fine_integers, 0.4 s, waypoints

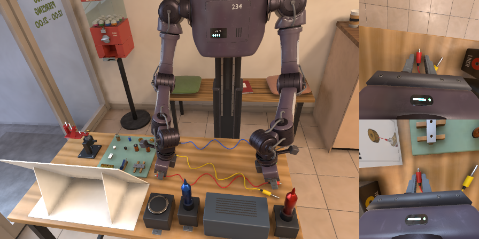R 512 -243 14, 1 -27 -96, -100 -1 0, 13. L 504 187 15, -1 28 -96, 100 3 0, 27. Base. Camera 1110 28 772, -77 -21 -61, -19 98 -11
51205,-24257,1450,20910,-20623,2897,1350,50388,18658,1459,-20360,-20954,-2889,2735,0,0,0

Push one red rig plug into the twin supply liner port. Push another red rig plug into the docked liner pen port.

51155,-24284,1427,20861,-20546,2912,0,50286,18660,1488,-20381,-20961,-2894,1,-24,-15,2
